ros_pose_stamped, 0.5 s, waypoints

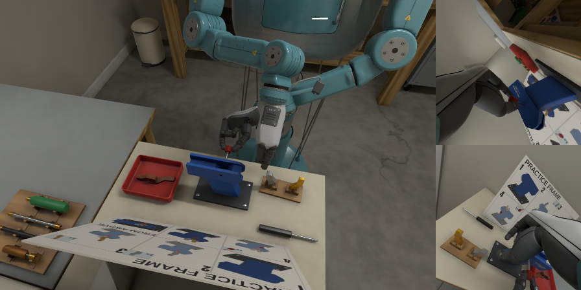R 475 -22 136, 5 1 -100, 99 -12 4, 16, tips 15 25 124, 16 69 125, 6 43 74. L 443 -120 112, 100 -5 0, 5 100 0, 4, tips 16 -33 124, 16 -60 125, 7 -44 65. Base. Camera 841 -32 636, -59 -18 -78, -24 97 -3
right_pose: {position: {x: 0.4746, y: -0.0220, z: 0.1362}, orientation: {x: 0.748, y: 0.663, z: 0.021, w: 0.010}}
right_gripper: {position: 0.0159}
right_thumb: {thumb_x: 0.0154, thumb_y: 0.0251, thumb_z: 0.1241}
right_index: {index_x: 0.0156, index_y: 0.0687, index_z: 0.1255}
right_middle: {middle_x: 0.0062, middle_y: 0.0432, middle_z: 0.0740}
left_pose: {position: {x: 0.4428, y: -0.1196, z: 0.1119}, orientation: {x: 0.015, y: 0.707, z: -0.018, w: 0.707}}
left_gripper: {position: 0.0037}
left_thumb: {thumb_x: 0.0155, thumb_y: -0.0332, thumb_z: 0.1241}
left_index: {index_x: 0.0157, index_y: -0.0598, index_z: 0.1253}
left_middle: {middle_x: 0.0067, middle_y: -0.0441, middle_z: 0.0650}
base: {forward: 0.0000, left: 0.0000, turn_left: 0.000}

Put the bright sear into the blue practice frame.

right_pose: {position: {x: 0.4686, y: -0.0070, z: 0.1065}, orientation: {x: 0.749, y: 0.662, z: 0.016, w: 0.019}}
right_gripper: {position: 0.0158}
right_thumb: {thumb_x: 0.0155, thumb_y: 0.0252, thumb_z: 0.1241}
right_index: {index_x: 0.0156, index_y: 0.0685, index_z: 0.1254}
right_middle: {middle_x: 0.0061, middle_y: 0.0433, middle_z: 0.0742}
left_pose: {position: {x: 0.4429, y: -0.1196, z: 0.1118}, orientation: {x: 0.016, y: 0.707, z: -0.018, w: 0.707}}
left_gripper: {position: 0.0000}
left_thumb: {thumb_x: 0.0164, thumb_y: -0.0394, thumb_z: 0.1223}
left_index: {index_x: 0.0165, index_y: -0.0542, index_z: 0.1236}
left_middle: {middle_x: 0.0066, middle_y: -0.0442, middle_z: 0.0645}
